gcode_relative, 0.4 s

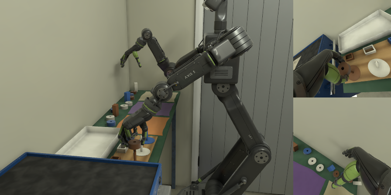R 552 -173 257, 0 0 -100, 100 0 0, 96, tips 15 -12 123, 21 106 124, 4 106 125, -13 107 122, -28 104 102. L 355 607 103, 1 0 -100, -97 -25 0, 40, tips 15 -17 124, 24 -72 125, 6 -73 125, -10 -42 56, -22 -42 51. Base. Camera 135 1478 532, 18 -94 -28, -98 -18 -2

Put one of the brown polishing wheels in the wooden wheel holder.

T2 G91 G1 X0.4 Y-0.4 Z-9.6 A0.0 B0.0 C0.0 S25.8
